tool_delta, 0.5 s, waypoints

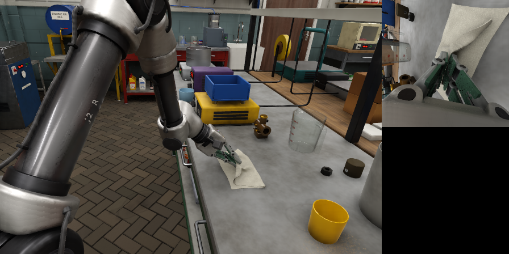R 160 447 700, 75 65 12, -64 76 -11, 5. Camera 1347, 1 43 90, 100 -3 0

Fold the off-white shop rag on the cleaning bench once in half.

R499494504457500500546
